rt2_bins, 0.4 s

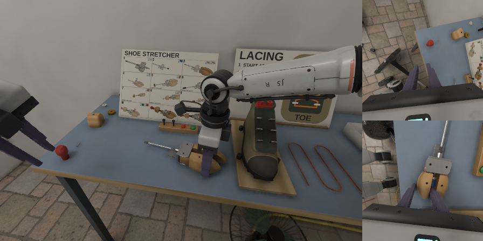R 488 -48 23, -1 0 -100, 97 -23 -1, 48. L 393 351 143, 32 10 -94, 93 -24 28, 28. Base. Head 4 36. Camera 157 7 425, 81 6 -58, 8 -100 0

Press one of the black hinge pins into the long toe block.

0 123 114 192 126 119 128 159 195 111 114 116 149 181 200 128 128 128 128 128
